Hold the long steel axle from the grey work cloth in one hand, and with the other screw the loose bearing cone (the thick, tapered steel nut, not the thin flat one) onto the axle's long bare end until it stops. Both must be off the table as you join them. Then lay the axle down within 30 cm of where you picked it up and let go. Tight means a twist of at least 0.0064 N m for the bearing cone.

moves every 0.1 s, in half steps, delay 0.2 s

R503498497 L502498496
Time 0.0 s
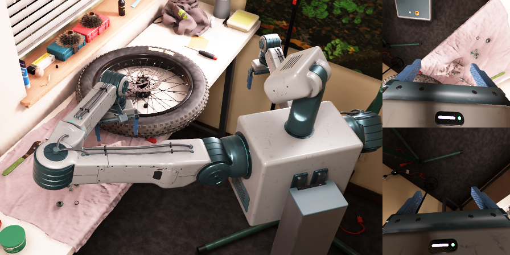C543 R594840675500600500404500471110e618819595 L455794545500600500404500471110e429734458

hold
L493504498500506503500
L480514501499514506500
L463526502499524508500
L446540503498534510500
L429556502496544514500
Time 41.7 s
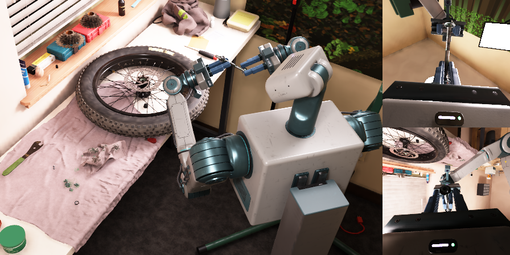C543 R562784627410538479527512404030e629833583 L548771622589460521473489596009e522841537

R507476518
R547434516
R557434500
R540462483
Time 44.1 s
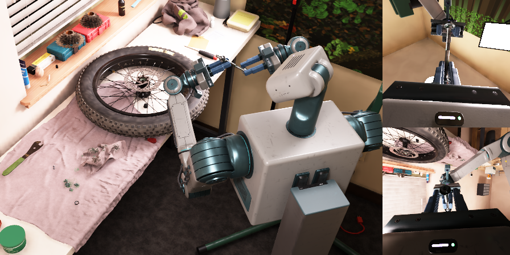C543 R562784627410538479527512404030e629833583 L549771622589460521473489596009e522841537

R508476516
R550434516
R557434500
R539462484
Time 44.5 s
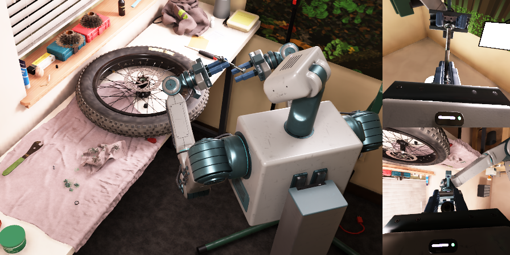C543 R555790627410538479527511404030e623835579 L547771622589460521473489596009e522841538

R492518475
R451558478
R442560493
R461532509499500498500
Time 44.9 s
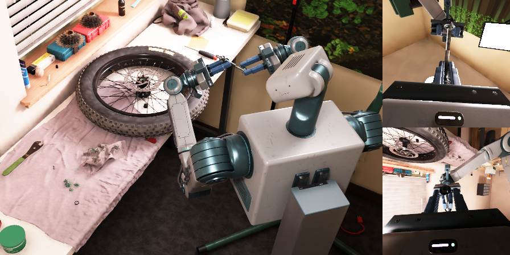C543 R562784627410538479527512404030e629832583 L549771622589460521473489596009e522841537

R508476516
R547436516
R551438505
R533464493
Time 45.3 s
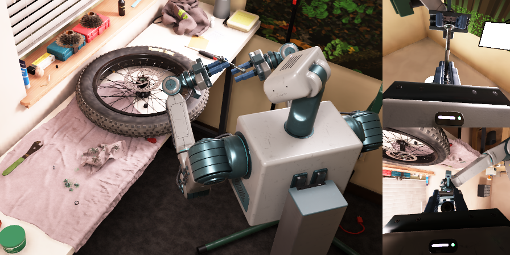C543 R554790627410538479527511404030e623835579 L547771622589460521473489596009e522841538

R511488488
hold
hold
hold
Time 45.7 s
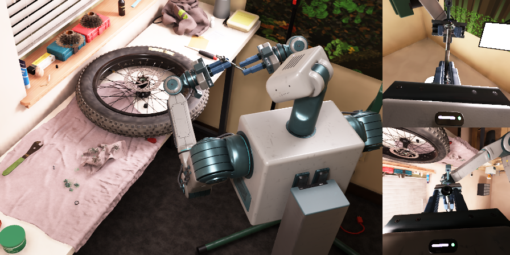C543 R561783628410538479527511404030e628832584 L549771622589460521473489596009e522841537

hold
hold
hold
hold
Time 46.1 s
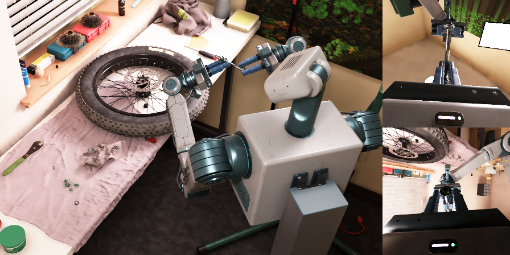C543 R560783627410538479527511404030e628832584 L548771622589460521473489596009e522841537

R506492492
R505494488
R483526486
R455558486
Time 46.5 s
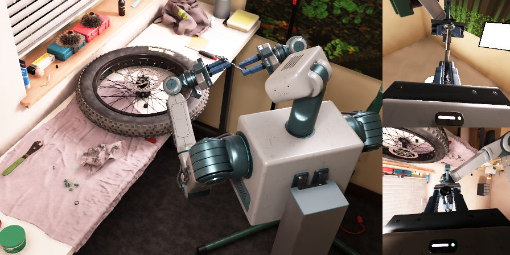C543 R561783627410538479527511404030e628832584 L548771622589460521473489596009e522841537

R449560498
R464532509
R507476518
R544434516
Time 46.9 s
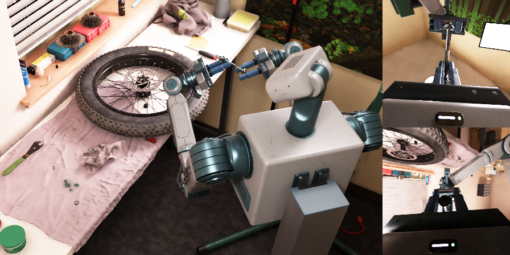C543 R557789626410538479527511404030e624835579 L548771622589460521473490596009e522841538

R555432501
R539462484
R494518477
R453560477
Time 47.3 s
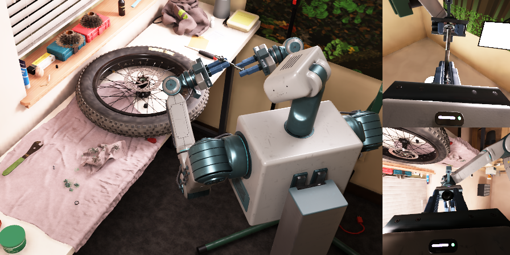C543 R559784628410538479527511404030e627832584 L548771622589460522472489595009e522841537

R442560493
R461532509
R507476518
R550434516
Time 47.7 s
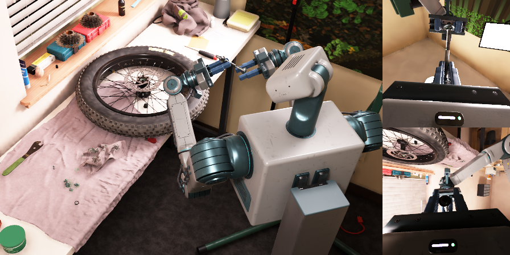C543 R556789626410538479527511404030e623835579 L548771622589460521473489596009e522841538

R557432500
R540462483
R492516475
R450560477
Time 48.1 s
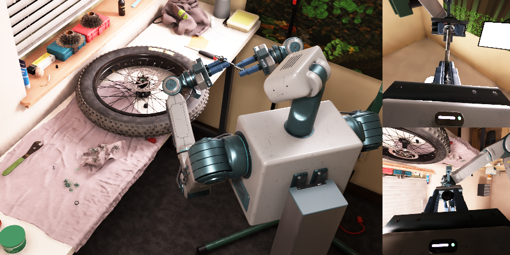C543 R559784628410538479527511404030e627832584 L548771623589460521472489595009e522841537

R441560494
R461532509
R510476518
R550434516
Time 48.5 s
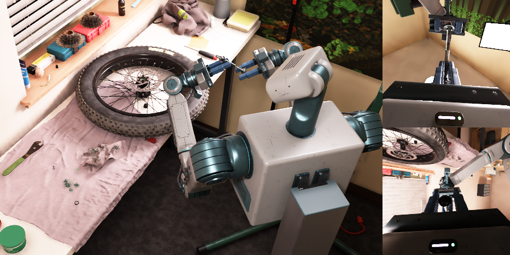C543 R556789626410538479527511404030e623835579 L548771622589460521473489596009e522841538

R558432501
R539462484
R492518475
R450560477
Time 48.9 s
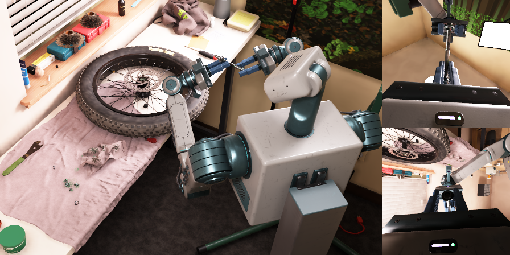C543 R559784628410538479527511404030e627832584 L548771623589460522472489595009e522841537

R442560493
R461530509
R510476518
R550434516
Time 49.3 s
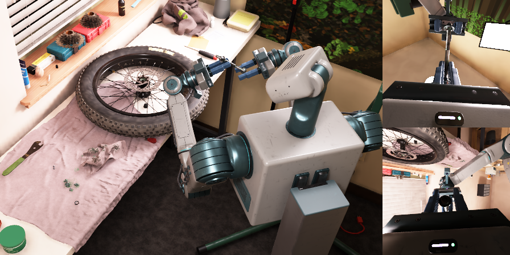C543 R556789626410538479527511404030e623835579 L548771622589460521473489596009e522841538

R557432500
R539462484
R492516475
R451560475
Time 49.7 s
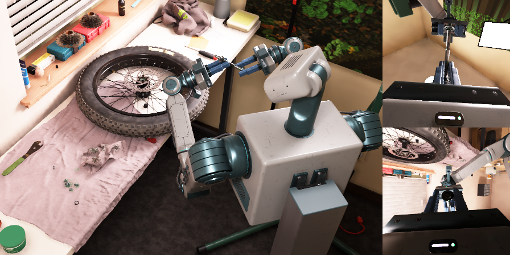C543 R559784628410538479527511404030e626832584 L548771623589460522472489595009e522841537

R442560493
R461532509
R508476519
R550434516
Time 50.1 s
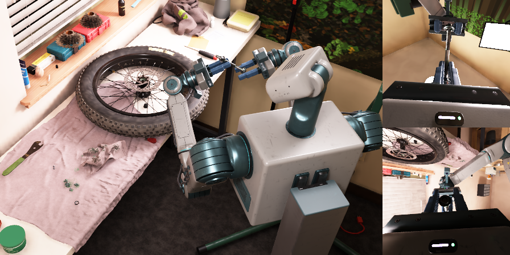C543 R556789625410538479527511404030e623835579 L548771622589460521473489596009e522841538

R558432501
R540460483
R492516475
R451558475
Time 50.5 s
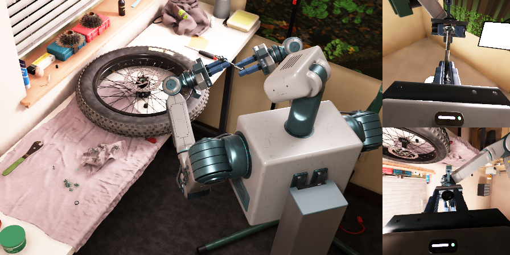C543 R559783628410538479527511404031e626832584 L548771623589460521472489595009e522841537

R447556489
R466530500
R489506506
hold
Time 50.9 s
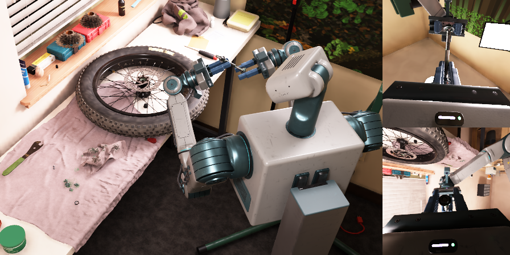C543 R556788625410538479527511404030e623835579 L548771622589460521473490596009e522841538

R506496501
hold
hold
hold
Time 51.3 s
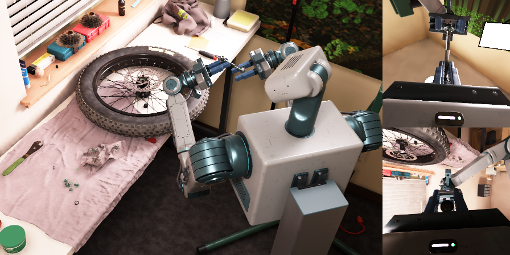C543 R555789626410538479527511404030e621835579 L548771622589460521473489596009e522841537

hold
hold
R497502503
R497502505
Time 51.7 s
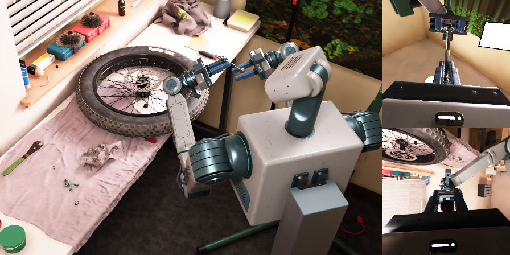C543 R554789626410538479527511404030e621835579 L548771622589460521473489596009e522841537

R520470509
R546436509
R551434496
R536462484
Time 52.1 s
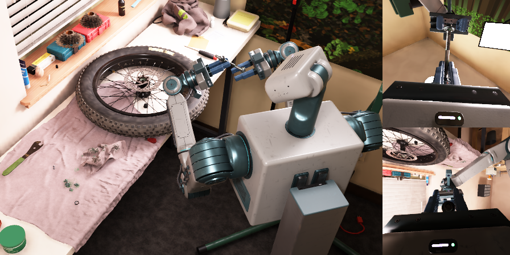C543 R554789627410538479527511404031e622834580 L548771622589460521472489595009e522841537

R492518475
R455560477
R444560492
R461532509
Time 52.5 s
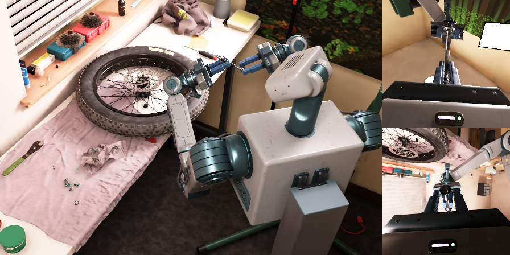C543 R560783626410538479527511404030e627832584 L548771622589460521473489596009e522841537

R507476518
R547434516
R557434500
R540462483
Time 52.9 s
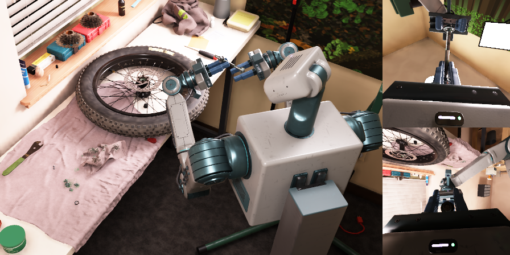C543 R554789627410538479527511404030e621834579 L547771622589460521473489596009e522841538

R492518475
R453558477
R442560493
R461532509
